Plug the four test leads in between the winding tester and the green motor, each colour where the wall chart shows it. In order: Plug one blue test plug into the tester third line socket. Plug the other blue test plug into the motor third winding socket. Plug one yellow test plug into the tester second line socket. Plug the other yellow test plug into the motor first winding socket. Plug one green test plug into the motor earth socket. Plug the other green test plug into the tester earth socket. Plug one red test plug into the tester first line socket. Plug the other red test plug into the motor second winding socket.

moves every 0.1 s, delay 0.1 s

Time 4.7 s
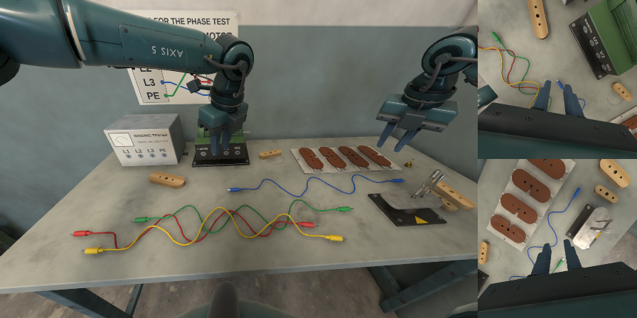C535 R605556343518597519572500430026e626518266 L488558343479596516562500579026e438495293 E496535

R538513513504517495500 L509512501503482504500
R538514513504517495500e501511506 L508512501503482505500
R537514513504517495500 L508512501503482505500
R537514512503517495500 L509513501502483505500
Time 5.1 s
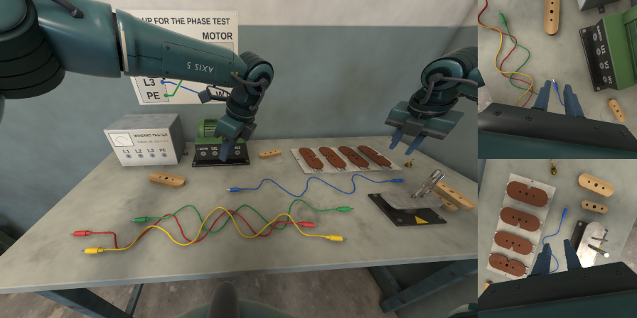C535 R619562348528594518554500416026e626520267 L491562343470594514541500591026e446497294 E496535

R536515512503518495500 L509514500501483505500
R531522511502518495500e496507512 L508520500501482505500
R526529508501517496500 L506528499501482504500
R518537505501517497500 L504536499501483503500e512529513
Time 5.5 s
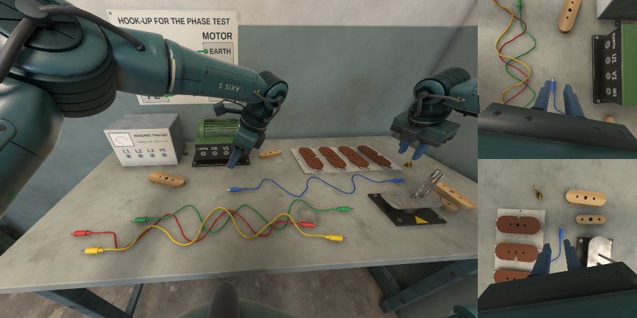C535 R635572353539591510526500404026e624524273 L495572343459591505512500599026e459505297 E496535

R511540503501515498500 L502540499500484502500e505535515
R505534501501511499500e498514509 L501535499500488500500e501530513
R501525500501508500500 L501525499500493500500e500519507
R499513499 L500513499500496500500e500509503
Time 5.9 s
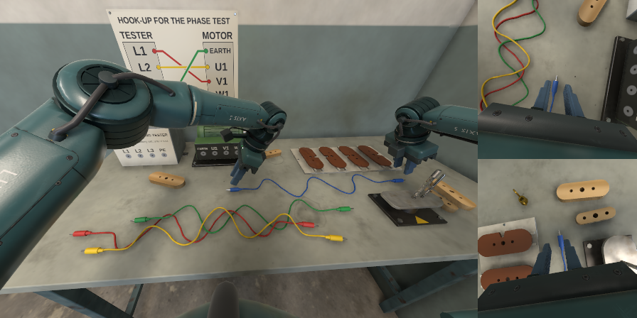C535 R638586353542591503508500400026e623529277 L496586343458591497494500600026e460517302 E496535

Le500503501
L500500500
hold
R501501500 L501501500
R503507499500501500500 L502506500500501500500
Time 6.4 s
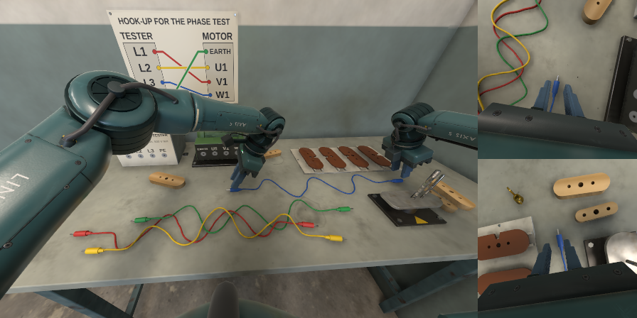C535 R638587353542591504507500400026e623529278 L496587343458591497492500600026e461518302 E496535

R505514497 L503512500
R505515497500501500500 L503513500500501500500
R503513498 L502511500e499509502
R501512499 L500510500e497510503
